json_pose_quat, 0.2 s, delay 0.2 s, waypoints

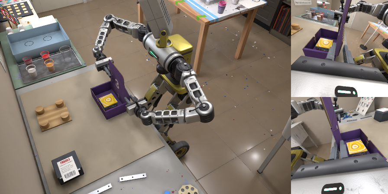R 369 -81 152, -1 98 -21, 100 1 0, 6. L 362 150 151, 1 -98 -21, -100 -1 0, 24. Base. Camera 762 1053 1196, -34 -60 -72, -87 49 0
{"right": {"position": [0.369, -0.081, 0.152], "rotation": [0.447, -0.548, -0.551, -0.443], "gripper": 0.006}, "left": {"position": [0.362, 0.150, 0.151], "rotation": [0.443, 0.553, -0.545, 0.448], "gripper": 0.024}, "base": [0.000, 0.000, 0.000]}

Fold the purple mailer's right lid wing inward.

{"right": {"position": [0.368, -0.080, 0.152], "rotation": [0.449, -0.544, -0.553, -0.443], "gripper": 0.000}, "left": {"position": [0.348, 0.182, 0.151], "rotation": [0.444, 0.551, -0.546, 0.448]}}
